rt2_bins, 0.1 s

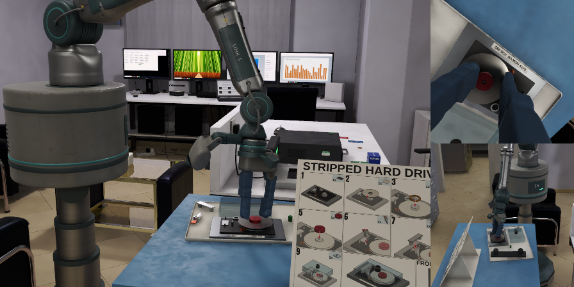R 389 -463 55, -13 -17 -98, -99 3 13, 34. Base. Camera -6 -1391 450, 31 92 -22, 95 -32 1

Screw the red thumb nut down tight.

0 129 129 126 128 128 128 159 128 128 128
